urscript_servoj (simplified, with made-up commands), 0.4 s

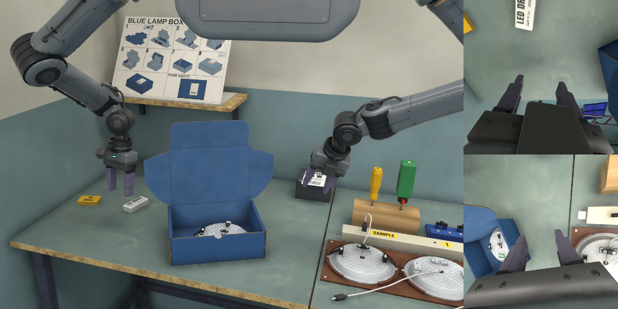R joints 7 52 -73 117 -8 -46 -93, 252 -127 181, 30 30 -90, 8 -95 -29, 50. L joints -18 50 -12 90 -63 -41 60, 218 450 125, -12 4 -99, -37 -93 0, 61. Torso joints 717. Base. Camera -857 -90 687, 92 17 -36, 19 -98 1
right: servoj([0.1277, 0.9065, -1.2713, 2.0353, -0.1366, -0.8071, -1.6145])
right: rq_move(120)
left: servoj([-0.3207, 0.8809, -0.2051, 1.5791, -1.1072, -0.7213, 1.0389])
left: rq_move(89)
set_torso([0.717])
set_base([0.000, 0.000, 0.0000])

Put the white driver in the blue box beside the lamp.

right: servoj([0.1282, 0.9076, -1.2702, 2.0353, -0.1396, -0.8053, -1.6124])
left: servoj([0.1109, 0.7131, -0.3649, 1.1193, -1.1286, -0.7921, 0.8509])
set_base([0.000, 0.000, -0.0002])
